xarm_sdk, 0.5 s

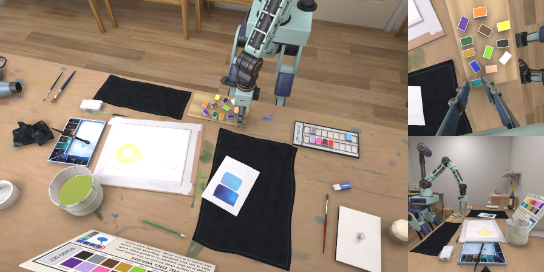R 490 -40 42, -1 0 -100, -100 -3 0, 38. Base. Camera 1176 5 936, -52 -16 -84, -26 97 -2
arm.set_servo_cartesian([489.6, -40.4, 41.6, 179.7, 0.3, -88.5])
arm.set_gripper_position(235)
base.move(0.0, 0.0, 0.0)

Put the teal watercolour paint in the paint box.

arm.set_servo_cartesian([489.6, -40.7, 33.6, 179.8, 0.2, -88.5])
